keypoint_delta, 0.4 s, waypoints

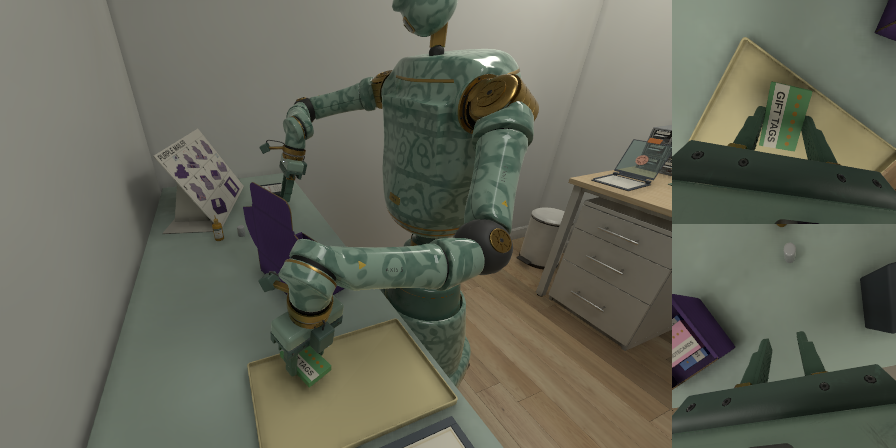R -163 378 921, -25 97 -8, -33 0 94, 35. L -59 464 383, -11 99 12, 74 0 68, 49. Base. Camera 1314, 0 46 89, 100 1 0

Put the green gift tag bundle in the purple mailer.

R500500500 L537441536470499501521501476 B500500500
